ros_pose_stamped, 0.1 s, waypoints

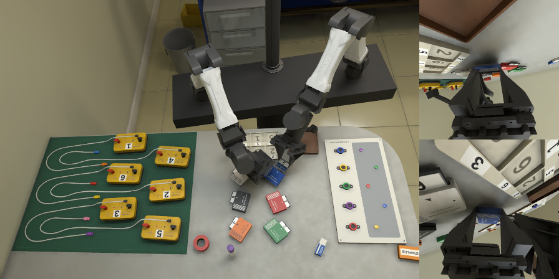R 413 -100 824, 21 63 -75, -59 69 42, 49. L 401 -25 851, 51 -49 -71, 73 68 6, 42. Camera 959 -162 1946, -53 -10 -84, 6 99 -15
right_pose: {position: {x: 0.4125, y: -0.0999, z: 0.8237}, orientation: {x: -0.263, y: 0.898, z: 0.291, w: 0.200}}
right_gripper: {position: 0.0490}
left_pose: {position: {x: 0.4013, y: -0.0249, z: 0.8505}, orientation: {x: 0.382, y: 0.842, z: -0.128, w: 0.360}}
left_gripper: {position: 0.0418}

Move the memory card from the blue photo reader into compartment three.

right_pose: {position: {x: 0.4116, y: -0.1001, z: 0.8234}, orientation: {x: -0.263, y: 0.898, z: 0.291, w: 0.200}}
right_gripper: {position: 0.0392}
left_pose: {position: {x: 0.3928, y: -0.0182, z: 0.8530}, orientation: {x: 0.381, y: 0.835, z: -0.137, w: 0.373}}
left_gripper: {position: 0.0319}
